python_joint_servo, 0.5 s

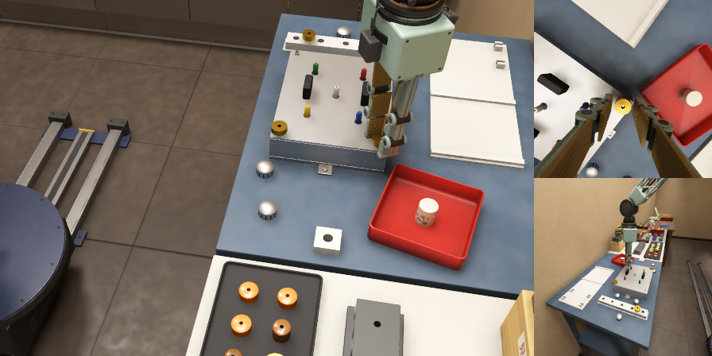R joints 3 61 73 0 46 149, 988 -47 75, 0 0 -100, 47 -88 0, 38. Torso joints 227. Camera 916 -806 782, -10 66 -74, 99 17 1
arm.servo_j([0.049, 1.064, 1.275, 0.000, 0.804, 2.604])
arm.gripper.move(0.038)
torso.move(0.227)

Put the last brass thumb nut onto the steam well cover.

arm.servo_j([0.047, 1.042, 1.280, 0.000, 0.821, 2.577])
